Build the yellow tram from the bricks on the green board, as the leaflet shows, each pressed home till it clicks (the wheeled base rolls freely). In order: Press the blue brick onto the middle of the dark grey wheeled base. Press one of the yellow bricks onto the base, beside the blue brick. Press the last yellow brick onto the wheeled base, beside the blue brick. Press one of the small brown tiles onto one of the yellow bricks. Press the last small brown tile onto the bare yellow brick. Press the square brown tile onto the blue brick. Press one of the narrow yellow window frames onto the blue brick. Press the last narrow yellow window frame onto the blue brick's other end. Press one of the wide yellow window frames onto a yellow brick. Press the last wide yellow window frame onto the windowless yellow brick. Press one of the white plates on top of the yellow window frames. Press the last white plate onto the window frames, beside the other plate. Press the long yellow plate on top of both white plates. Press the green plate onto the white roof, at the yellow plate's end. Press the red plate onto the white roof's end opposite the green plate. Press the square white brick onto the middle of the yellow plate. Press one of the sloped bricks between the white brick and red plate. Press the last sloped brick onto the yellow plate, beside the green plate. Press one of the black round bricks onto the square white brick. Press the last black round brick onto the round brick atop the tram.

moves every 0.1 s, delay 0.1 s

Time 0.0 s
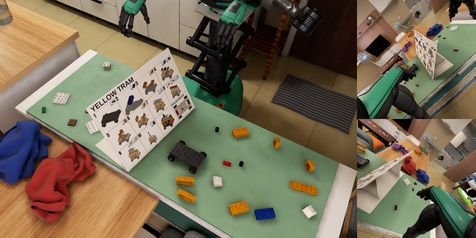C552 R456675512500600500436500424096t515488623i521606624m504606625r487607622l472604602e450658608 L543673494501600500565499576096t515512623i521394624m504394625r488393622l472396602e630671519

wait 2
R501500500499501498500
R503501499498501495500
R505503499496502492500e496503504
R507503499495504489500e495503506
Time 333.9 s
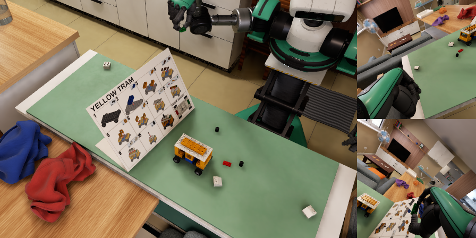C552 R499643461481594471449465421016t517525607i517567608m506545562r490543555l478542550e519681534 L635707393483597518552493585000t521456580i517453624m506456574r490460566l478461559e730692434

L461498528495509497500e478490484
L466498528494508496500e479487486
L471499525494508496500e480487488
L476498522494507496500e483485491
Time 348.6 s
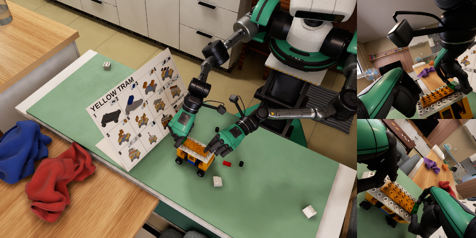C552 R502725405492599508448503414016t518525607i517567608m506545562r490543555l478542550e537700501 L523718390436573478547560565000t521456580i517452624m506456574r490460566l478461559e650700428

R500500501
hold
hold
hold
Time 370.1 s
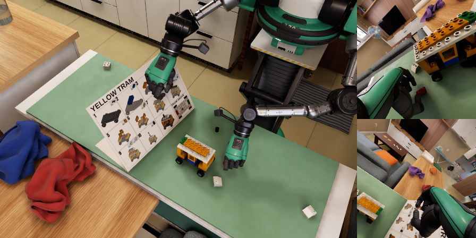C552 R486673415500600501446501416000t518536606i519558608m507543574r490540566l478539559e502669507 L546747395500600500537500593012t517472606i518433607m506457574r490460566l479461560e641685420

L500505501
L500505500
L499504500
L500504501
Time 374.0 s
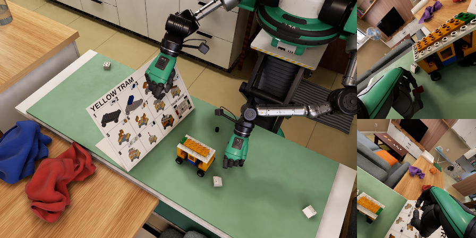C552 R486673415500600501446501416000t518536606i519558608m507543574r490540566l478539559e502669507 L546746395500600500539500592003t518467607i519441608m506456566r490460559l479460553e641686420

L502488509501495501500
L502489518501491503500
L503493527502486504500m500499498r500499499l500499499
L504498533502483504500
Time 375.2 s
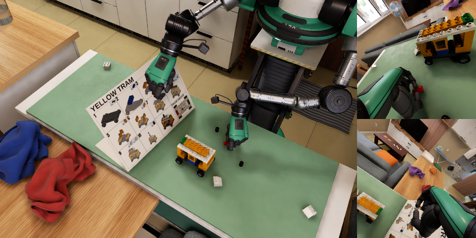C552 R486673415500600501446501416000t518536606i519558608m507543574r490540566l478539559e502669507 L548748417488599502498498600004t518467607i519441608m506455563r490457556l478458551e639694431

hold
L501501500
L500503500
L500505500
L500504500
L500503500
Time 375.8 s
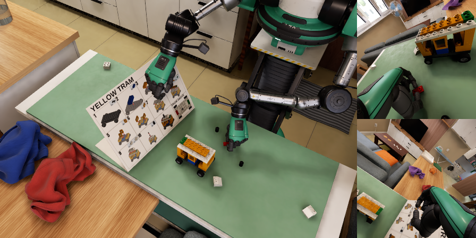C552 R486673415500600501446501416000t518536606i519558608m507543574r490540566l478539559e502669507 L548750417488599502498498600004t518467607i519441608m506455563r490457556l478458551e639695431

L500502500
L500502500
L500503500
L500500500
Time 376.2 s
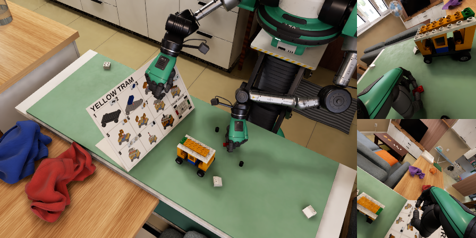C552 R486673415500600501446501416000t518536606i519558608m507543574r490540566l478539559e502669507 L548750417488599502498498600004t518467606i519441608m506455563r490457556l478458551e639695431

hold
hold
hold
hold
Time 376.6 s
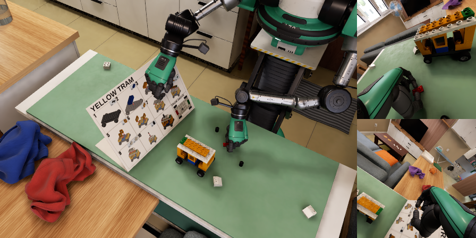C552 R486673415500600501446501416000t518536606i519558608m507543574r490540566l478539559e502669507 L548750417488599502498498600004t518467606i519441608m506455563r490457556l478458551e639695431

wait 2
L500499500t501493496i501507496
Lt500498499i500502499
Lt500501500i500499500
Lt500502500
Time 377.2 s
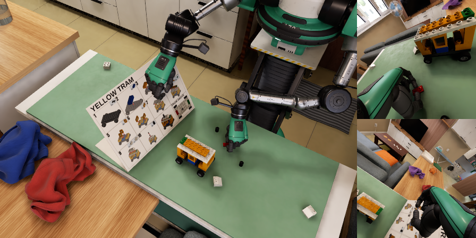C552 R486673415500600501446501416000t518536606i519558608m507543574r490540566l478539559e502669507 L548750417488599502498498600004t518467606i519441608m506455563r490457556l478458551e639695431

Lt500503500i500498500
Lt500502500i499496500m500501503r500501502l500501502
Lm500501507r500501504l501503503
Lm500501509r501503505l501502505
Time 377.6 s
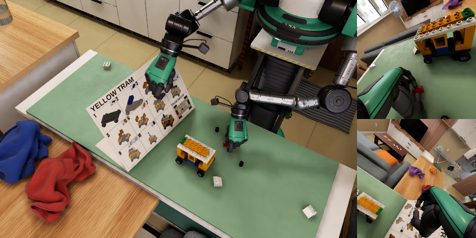C552 R486673415500600501446501416000t518536606i519558608m507543574r490540566l478539559e502669507 L548750417488599502498498600008t518470606i519438608m506456564r490458557l478459552e639695431

Lr500501506l500501503
L501496500m500500505r500500504l500500502
L501493500r500499503l500500502
L500491500r500500502
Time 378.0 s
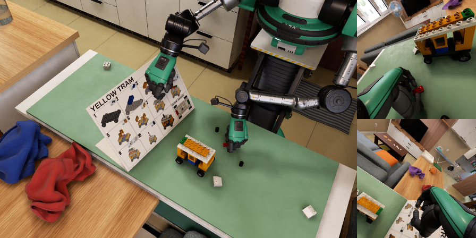C552 R486673415500600501446501416000t518536606i519558608m507543574r490540566l478539559e502669507 L548749417488599502498498600008t518470606i518436608m506457573r490459563l478461556e639695431

L500492500r500500502l501500502
L500495500499503500500l501500502
L499497500499507499500t499503500i499497500r500501501
L499498500500512499500t499508501i499492500
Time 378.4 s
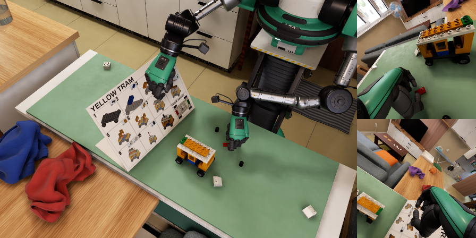C552 R486673415500600501446501416000t518536606i519558608m507543574r490540566l478539559e502669507 L548747417488599502501498600008t518470606i518436608m506457574r490459565l479461559e640694430

L499499500500515499500t498510500i498490499l500500501
L500500500500518499500t499508500
L500500500499519499500
L500500500499519499500e512492487
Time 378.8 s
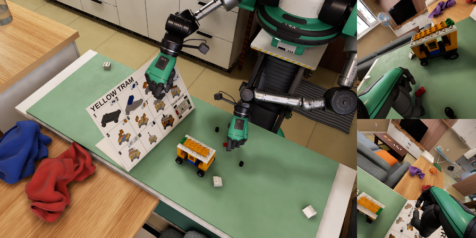C552 R486673415500600501446501416000t518536606i519558608m507543574r490540566l478539559e502669507 L548746417491599504524498597023t516480606i516426607m506457574r490460566l479461560e644692426

L500499499499519499500
L500499500500519499500
L500499500500519499500
L499499500499518499500
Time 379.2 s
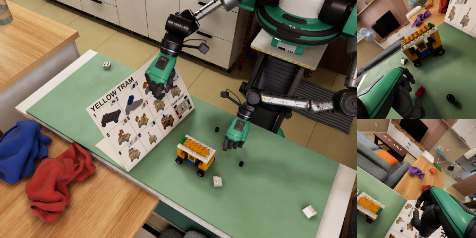C552 R486673415500600501446501416000t518536606i519558608m507543574r490540566l478539559e502669507 L548746417494600505551499586024t516481606i516426607m506457574r490460566l479461560e649689421

L499499500499518499500
L500499500499519499500
L500500500499519500500e508489489
L500500500499519500500
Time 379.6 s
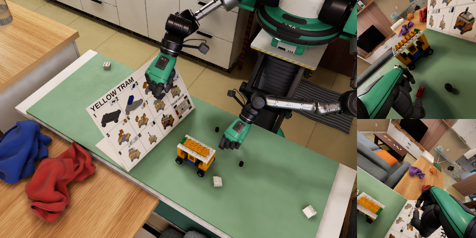C552 R486673415500600501446501416000t518536606i519558608m507543574r490540566l478539559e502669507 L548746417497600505573499569024t516481606i516426607m506457574r490460566l479461560e652685417

L500499500499519500500
L500499500499519500500
L500500500499518499500
L500499500498518499500
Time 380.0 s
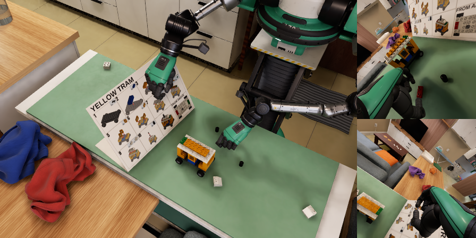C552 R486673415500600501446501416000t518536606i519558608m507543574r490540566l478539559e502669507 L548746417499600503589500545024t516481606i516426607m506457574r490460566l479461560e654681414

L500499500498519500500
L500499500499519500500
L499499500499519500500e498485491
L500500500499517500500
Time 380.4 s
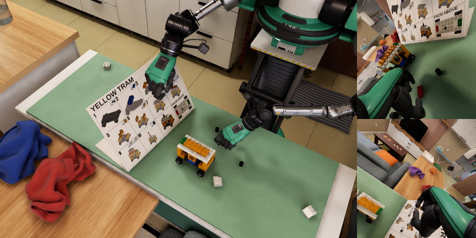C552 R486673415500600501446501416000t518536606i519558608m507543574r490540566l478539559e502669507 L548746417500600501598500519024t516481606i516426607m506457574r490460566l479461560e654676410

L500499500499515501500
L500499500499511500500
L499498500500507500500
L500499501500504500500
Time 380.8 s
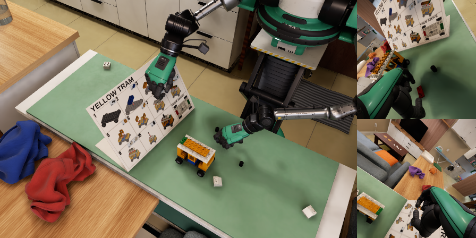C552 R486673415500600501446501416000t518536606i519558608m507543574r490540566l478539559e502669507 L548746417500600500600500499024t516481606i516426607m506457574r490460566l479461560e652672408

L500500500
hold
hold
hold
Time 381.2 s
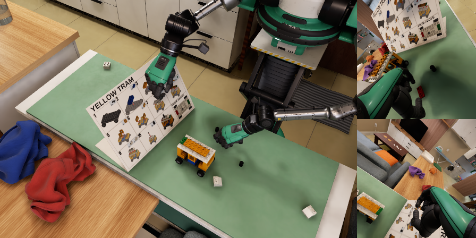C552 R486673415500600501446501416000t518536606i519558608m507543574r490540566l478539559e502669507 L547746417500600500600500497024t516481606i516426607m506457574r490460566l479461560e652672408

hold
L500501501
L501503501501499500500
L501505500
L500505500500499499500
L500504501
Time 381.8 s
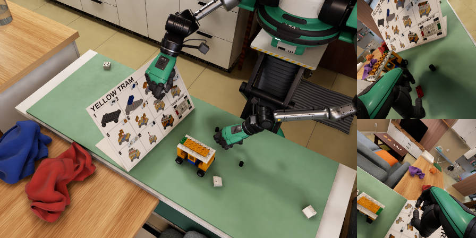C552 R486673415500600501446501416000t518536606i519558608m507543574r490540566l478539559e502669507 L548748417500600500600500498024t516481606i516426607m506457574r490460566l479461560e652673409

L500504500500500500500
L500504500
L500503500
L501502500
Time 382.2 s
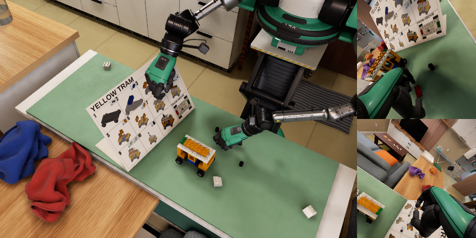C552 R486673415500600501446501416000t518536606i519558608m507543574r490540566l478539559e502669507 L548749417500600500600500498024t516481606i516426607m506457574r490460566l479461560e652674409

L501502500
L500502500
L500502500
L500502500
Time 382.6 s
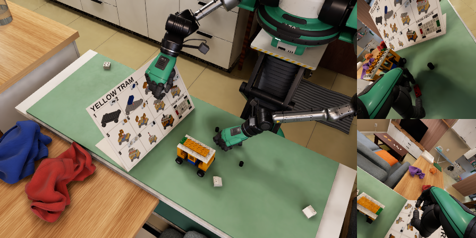C552 R486673415500600501446501416000t518536606i519558608m507543574r490540566l478539559e502669507 L548750417500600500600500498024t516481606i516426607m506457574r490460566l479461560e652674410

L500502500
L500502500
L500502500
L500502500
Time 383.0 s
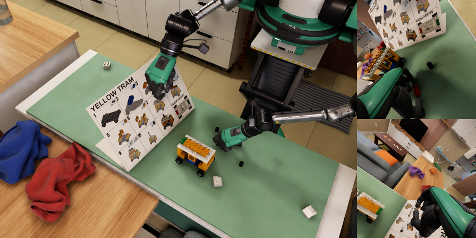C552 R486673415500600501446501416000t518536606i519558608m507543574r490540566l478539559e502669507 L548751417500600500600500498024t516481606i516426607m506457574r490460566l479461560e651675410

L500502500
L500503500
L500500500i500499501
hold
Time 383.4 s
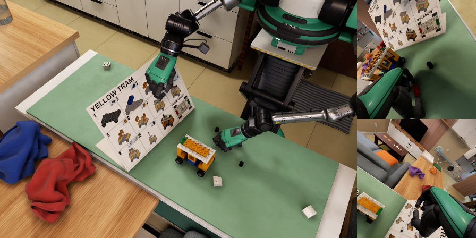C552 R487673415500600501446501416000t518536606i519558608m507543574r490540566l478539559e502669507 L548752417500600500600500498024t516481606i516426607m506457574r490460566l479461560e651675410

L500500500
hold
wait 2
Lt500496500i500504501
L500501500i500505500
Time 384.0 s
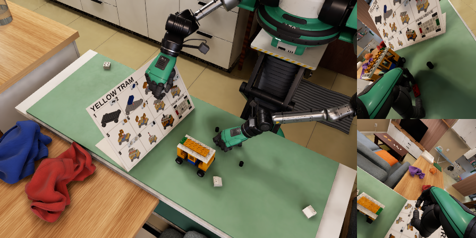C552 R486673415500600501446501416000t518536606i519558608m507543574r490540566l478539559e502669507 L548751417500600500600500498024t516480607i517426608m506457574r490460566l479461560e651675410

Lt501496500
Li501505500
Lt501497500i501505500
hold
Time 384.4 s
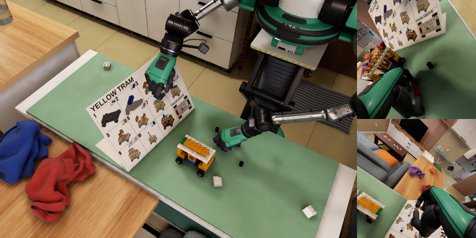C552 R486673415500600501446501416000t518536606i519558608m507543574r490540566l478539559e502669507 L547752417500600500600500498017t517476607i517432608m506457574r490460566l479461560e651675410

L501499500t500500499i499500500
L501497500t500499499i500503499m500500499l500500499
L500493500t500495498i501507497m500500497r500500497l501500497
L500490500t500492498i501509496
L500489500m500500497r500500497
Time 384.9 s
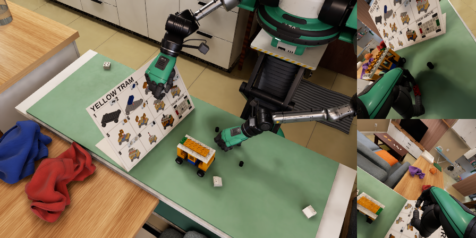C552 R486673415500600501446501416000t518536606i519558608m507543574r490540566l478539559e502669507 L548750417500600500600500498016t517475606i517433607m506457572r490460564l479461558e652674409

L500489501t501490497i502510497m500500497r500500497l501500497
L500492501m500500497
Lm500500497r500500497
Lt500490496i501510496m500500497r500500497l500500498
